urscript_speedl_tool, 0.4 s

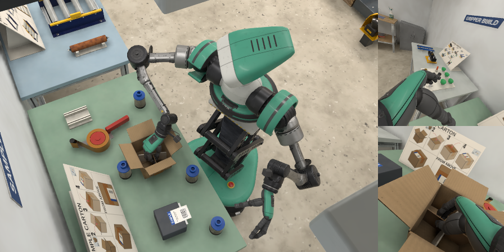R -92 1514 724, 8 97 -23, -86 -5 -51, 0, tips 17 41 125, 24 55 125, 7 52 125, -10 43 56, -22 42 51. L 257 1247 363, -77 55 -32, -39 -1 92, 96, tips 15 12 123, 21 -106 124, 4 -106 125, -13 -107 122, -28 -104 102. Base. Camera 1577, 4 86 51, 100 -5 0

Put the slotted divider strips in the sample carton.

speedl(in_tool([-0.001, -0.001, 0.001, 0.00, 0.00, -0.07]), a=5) # right
rq_move(255) # right
set_thumb([0.000, 0.000, 0.000]) # right
set_index([0.000, 0.000, 0.000]) # right
set_middle([0.000, 0.000, 0.000]) # right
set_ring([0.000, 0.000, 0.000]) # right
set_little([0.000, 0.000, 0.000]) # right
speedl(in_tool([0.000, 0.000, 0.000, 0.00, 0.00, 0.00]), a=5) # left
rq_move(0) # left
set_thumb([0.000, 0.000, 0.000]) # left
set_index([0.000, 0.000, 0.000]) # left
set_middle([0.000, 0.000, 0.000]) # left
set_ring([0.000, 0.000, 0.000]) # left
set_little([0.000, 0.000, 0.000]) # left
set_base([0.000, 0.000, 0.000])
